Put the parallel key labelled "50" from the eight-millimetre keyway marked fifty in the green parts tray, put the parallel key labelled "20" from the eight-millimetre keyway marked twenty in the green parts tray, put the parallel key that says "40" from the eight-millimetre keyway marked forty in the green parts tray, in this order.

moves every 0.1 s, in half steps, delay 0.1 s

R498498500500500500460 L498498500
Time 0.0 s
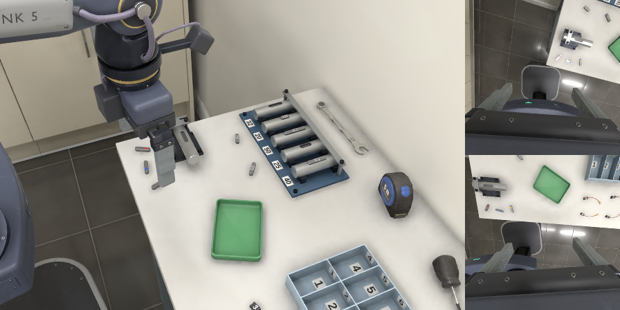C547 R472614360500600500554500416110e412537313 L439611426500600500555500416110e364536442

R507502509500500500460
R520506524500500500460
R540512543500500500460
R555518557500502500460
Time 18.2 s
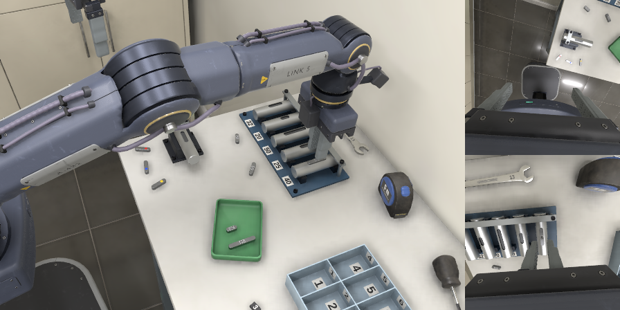C547 R542657403499600500540500408017e477586360 L439611426500600500554500416110e364536442

hold
hold
R500512498
R500524498
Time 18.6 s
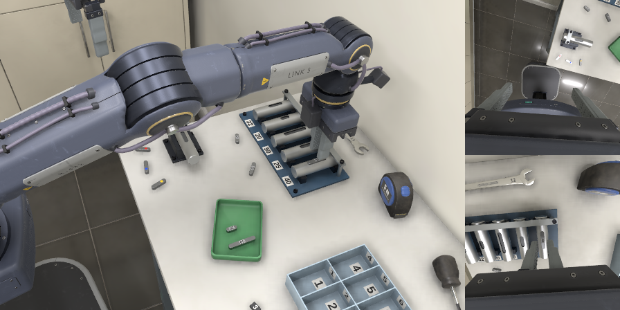C547 R542659403500600500540500408017e477587360 L439611426500600500554500416110e364536442

R498524498
R496516498
R496508498
R498502500
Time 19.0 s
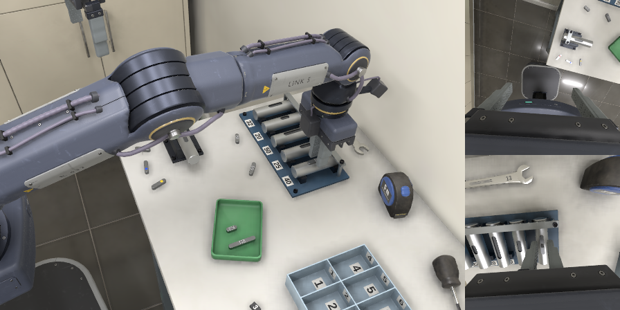C547 R542662402500600500540500408017e478588360 L439611426500600500554500416110e364536442

hold
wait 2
R496498498500500500483
hold
R498498500
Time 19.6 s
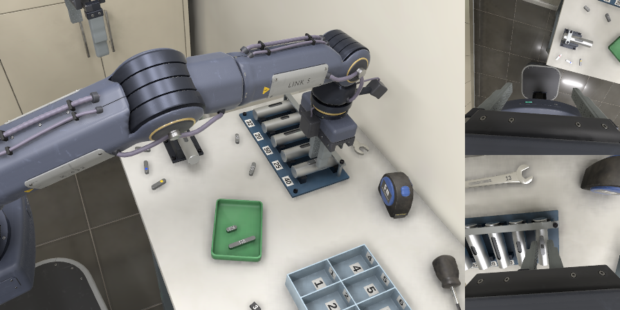C547 R542662402500600500540500408017e478588360 L439611426500600500554500416110e364536442

hold
hold
hold
hold
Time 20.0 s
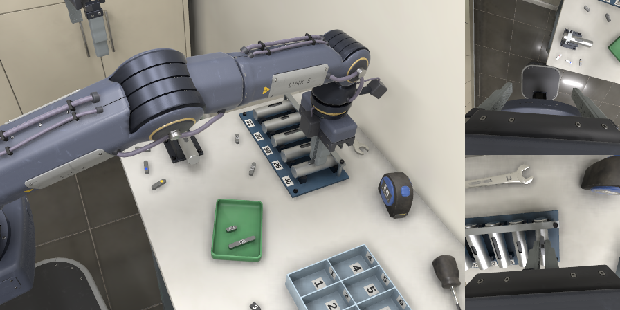C547 R542662403500600500540500408007e478588360 L439611426500600500554500416110e364536442

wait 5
R496498496
hold
hold
R496482496
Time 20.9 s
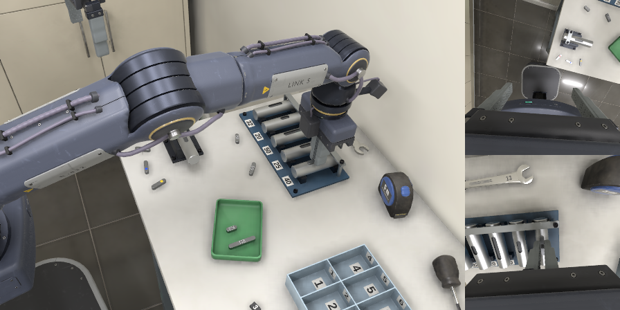C547 R542662403500600500540500408007e478588360 L439611426500600500555500416110e364536442

R491468493
R468460475
R444462457e476422438
R427474442e469416424
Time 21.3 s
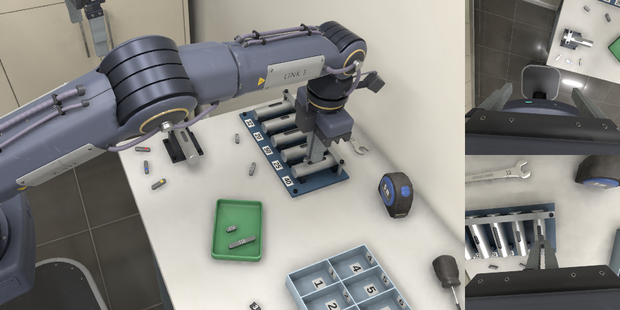C547 R536655397500600500540500408007e474576352 L439611426500600500554500416110e364536442

R418490439e462426429
R416500437e458436435
R414510435
R418520439
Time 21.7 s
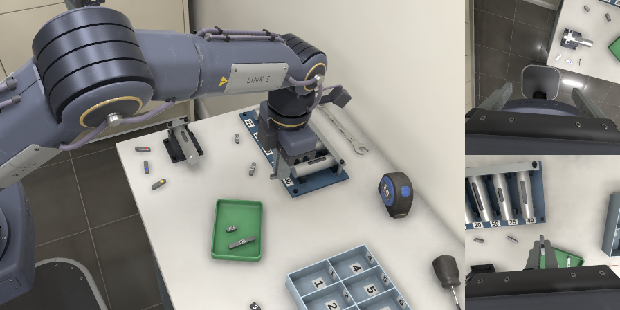C547 R518655384500600500540500408007e465561337 L439611426500600500554500416110e364536442

R429530446
R448538462
R472536478
R487522491
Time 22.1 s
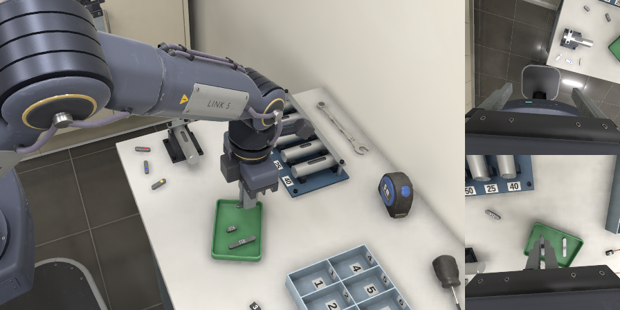C547 R507663375500600500540500408007e461557332 L439611426500600500554500416110e364536442

hold
hold
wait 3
R498498502
hold
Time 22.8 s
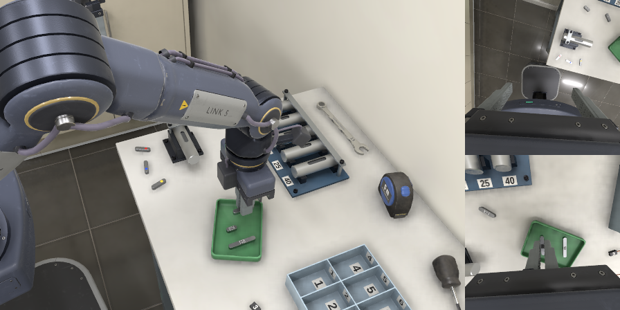C547 R507664375500600500540500408007e461557332 L439611426500600500554500416110e364536442

hold
hold
R498514500
R496530500
R496530500
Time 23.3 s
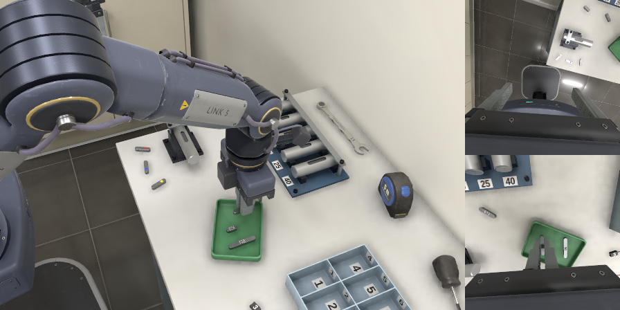C547 R507667375500600500540500408007e463559333 L439611426500600500554500416110e364536442

R498518500
R498508498
R498502498500502500514
R498500500500500500510
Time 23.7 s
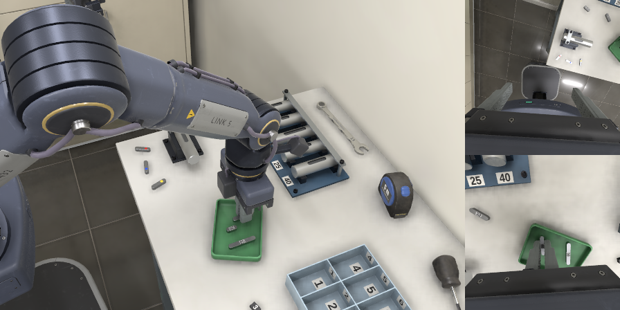C547 R507670375500600500540500408007e464560334 L439611426500600500554500416110e364536442

hold
hold
hold
hold
hold
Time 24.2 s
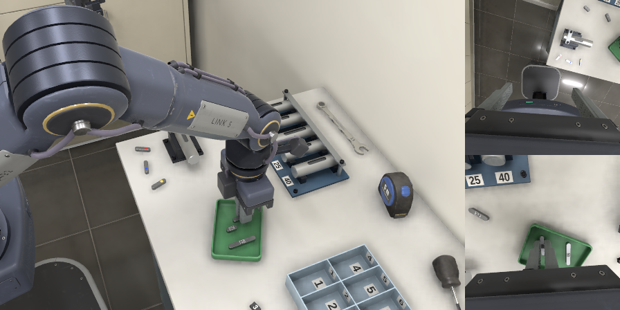C547 R507670375500600500540500408008e464560334 L439611426500600500554500416110e364536442

hold
hold
hold
R496472500
R498442500500502500540
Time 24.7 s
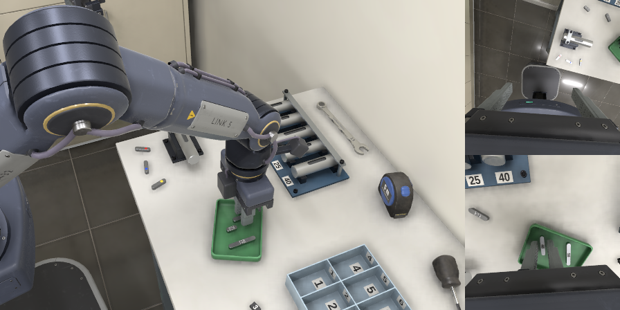C547 R507666375500600500540500408017e463559333 L439611426500600500554500416110e364536442

R498418500500500500540
R498404500500500500540
R498412500500500500540
R496432500500500500540
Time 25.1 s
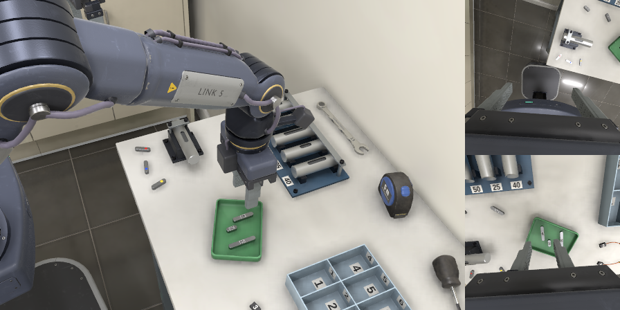C547 R507650375500600500539500408054e455552330 L439611426500600500554500416110e364536442

R498464500500500500540
R498488500500500500540
R498498500500500500527
hold
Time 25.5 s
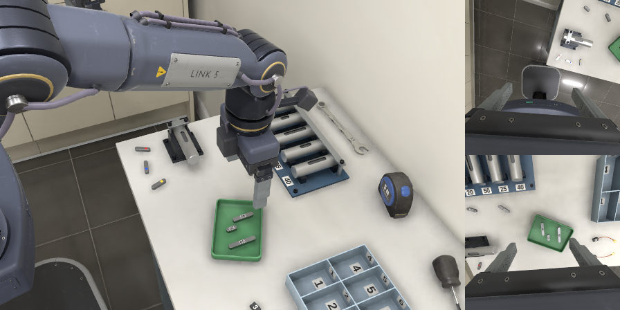C547 R507645375500600500539500408110e453551330 L439611426500600500554500416110e364536442

hold
hold
hold
hold
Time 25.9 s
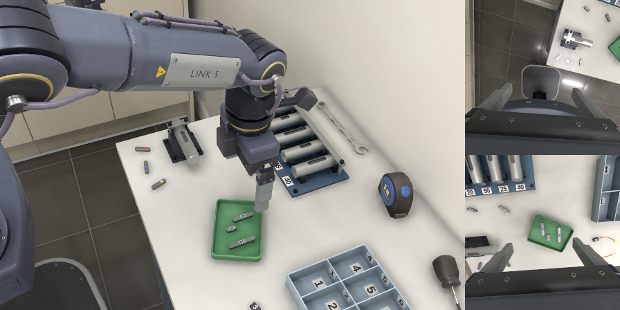C547 R507645375500600500539500408110e453551330 L439611426500600500554500416110e364536442

hold
hold
hold
hold
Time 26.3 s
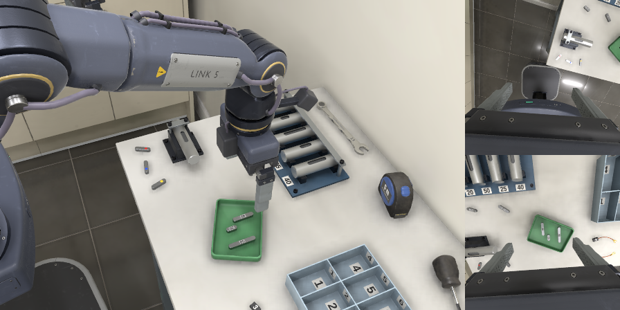C547 R507645375500600500539500408110e453551330 L439611426500600500554500416110e364536442

done
